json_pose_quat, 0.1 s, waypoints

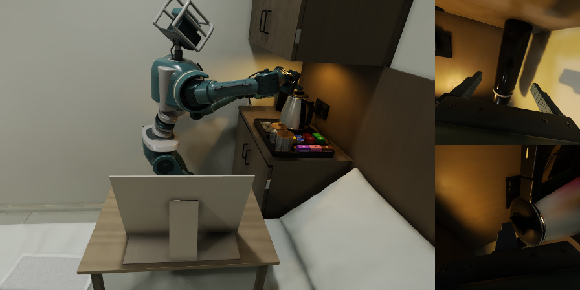R 639 -164 1159, 88 24 -41, -39 -12 -91, 0. L 678 169 1036, 100 -9 -1, 9 100 1, 104. Base. Camera -287 -1289 1494, 35 82 -45, 93 -36 7
{"right": {"position": [0.639, -0.164, 1.159], "rotation": [0.432, -0.669, 0.505, -0.332], "gripper": 0.000}, "left": {"position": [0.678, 0.169, 1.036], "rotation": [0.705, 0.036, 0.708, -0.028], "gripper": 0.104}, "base": [0.000, 0.000, 0.000]}

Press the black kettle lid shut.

{"right": {"position": [0.639, -0.162, 1.145], "rotation": [0.430, -0.670, 0.505, -0.332], "gripper": 0.001}, "left": {"position": [0.679, 0.169, 1.036], "rotation": [0.704, 0.039, 0.708, -0.031]}, "base": [0.000, 0.000, -0.001]}
